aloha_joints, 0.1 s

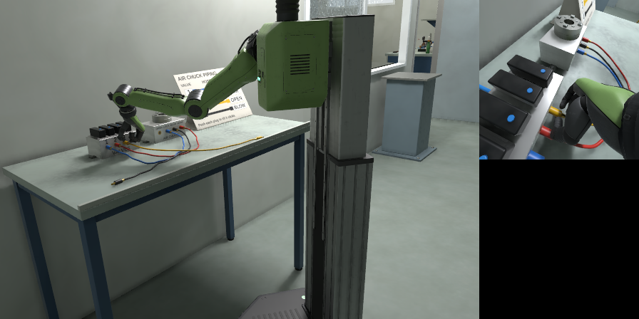R joints 42 29 59 -101 130, 583 -497 907, 46 -1 -89, -73 -58 -37, 10, tips 17 29 106, 17 65 108, 6 43 73, -10 40 65. Torso joints 728. Base. Camera 413 1120 1343, -17 -93 -32, -98 20 -4
[0.740, 0.513, 1.023, -1.766, 2.268, 0.11, 0.017, 0.029, 0.106, 0.017, 0.065, 0.108, 0.006, 0.043, 0.073, -0.010, 0.040, 0.065, 0.728, 0.000, 0.000, 0.000]

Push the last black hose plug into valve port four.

[0.662, 0.485, 1.240, -1.872, 2.086, 0.16, 0.017, 0.024, 0.107, 0.017, 0.070, 0.108, 0.006, 0.044, 0.074, -0.010, 0.040, 0.065, 0.728, 0.000, 0.000, 0.000]
